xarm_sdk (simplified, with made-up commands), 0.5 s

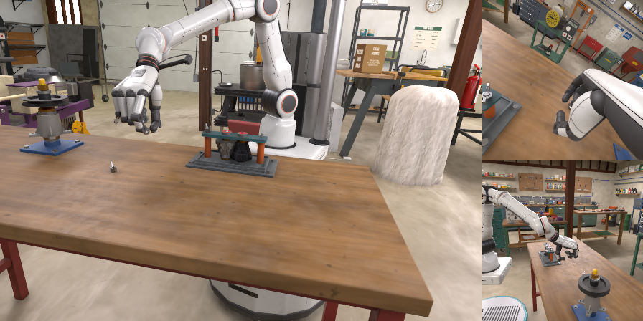R 631 -168 88, 9 16 -98, 95 28 14, 13, tips 24 42 155, 25 90 157, 8 61 105, -14 57 94, -30 56 85. Base. Camera 1264 430 334, -84 -41 -35, -46 89 5
arm.set_servo_cartesian([631.3, -167.9, 88.1, 172.1, -7.2, 107.6])
arm.set_gripper_position(79)
arm.move_thumb(23.9, 41.8, 155.0)
arm.move_index(24.5, 90.2, 156.9)
arm.move_middle(8.5, 61.4, 104.7)
arm.move_ring(-14.3, 57.2, 94.1)
arm.move_little(-30.2, 55.7, 84.8)
base.move(0.0, 0.0, 0.0)

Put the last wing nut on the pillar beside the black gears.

arm.set_servo_cartesian([702.2, -203.2, 55.7, 178.4, -1.5, 89.7])
arm.set_gripper_position(50)
arm.move_thumb(24.5, 44.1, 154.0)
arm.move_index(25.0, 87.2, 155.9)
arm.move_middle(8.3, 61.6, 104.8)
arm.move_ring(-14.5, 57.7, 93.3)
arm.move_little(-30.5, 55.7, 84.2)
base.move(-0.3, 0.2, 0.0)
